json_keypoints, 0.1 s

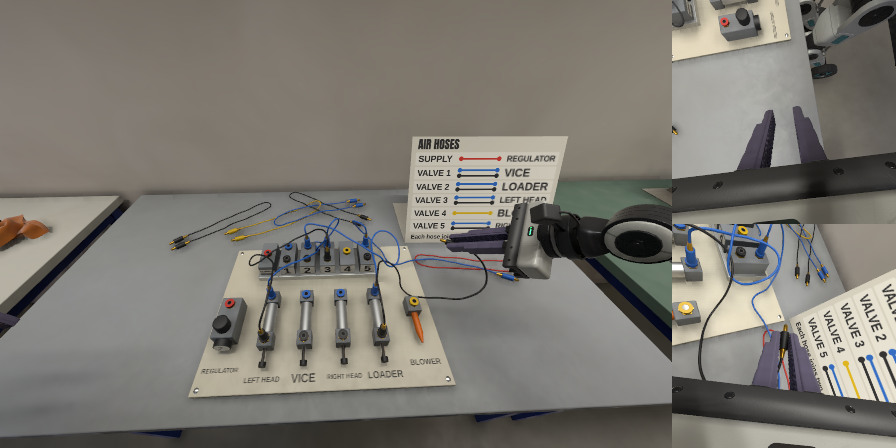R 489 -280 126, 56 44 -70, 81 -44 38, 13. L 273 463 198, -2 -34 -94, -100 0 2, 27. Base. Head -1 44. Camera 152 -1 512, 72 -1 -69, -1 -100 0
{"right": {"points": [421.7, -332.7, 210.2, 476.0, -273.0, 119.9, 502.6, -287.5, 132.2]}, "left": {"points": [274.8, 504.5, 311.2, 249.5, 463.5, 198.8, 296.2, 463.3, 198.1]}, "base": [0.0, 0.0, 0.000], "head": [-0.015, 0.763]}

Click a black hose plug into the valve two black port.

{"right": {"points": [421.3, -295.9, 240.7, 480.5, -242.2, 150.6, 497.2, -246.1, 161.6]}, "left": {"points": [274.8, 504.6, 311.1, 249.5, 463.5, 198.7, 296.2, 463.3, 198.0]}}
